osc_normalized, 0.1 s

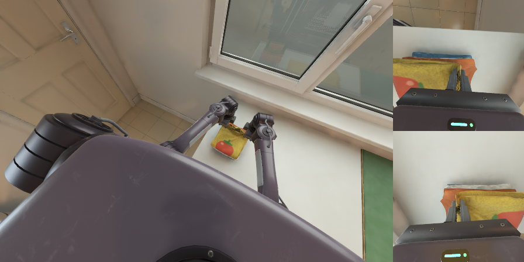R 553 -55 108, 16 6 -99, -99 4 -15, 7. L 560 78 108, 15 -8 -99, 99 -4 15, 7. Base. Camera 112 32 801, 40 23 -88, 49 -87 0

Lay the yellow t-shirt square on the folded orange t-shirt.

[0.003, 0.000, -0.001, 0.005, 0.005, -0.001, 0.88, 0.005, 0.000, -0.001, -0.005, 0.009, 0.001, 0.88, 0.000, 0.000, 0.000]
